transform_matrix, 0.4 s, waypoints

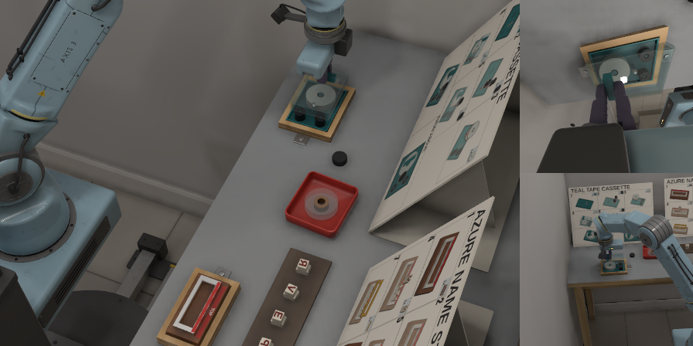R 447 -412 74, 1 -1 -100, -100 -1 -1, 11. Camera -553 -801 1146, 55 29 -78, 41 -91 -6
matrix: 0.006 -1.000 0.006 0.447 -1.000 -0.006 -0.009 -0.412 0.010 -0.006 -1.000 0.074; gripper: 0.011

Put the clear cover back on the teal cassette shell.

matrix: 0.007 -1.000 0.005 0.447 -1.000 -0.007 -0.007 -0.408 0.007 -0.005 -1.000 0.064; gripper: 0.006
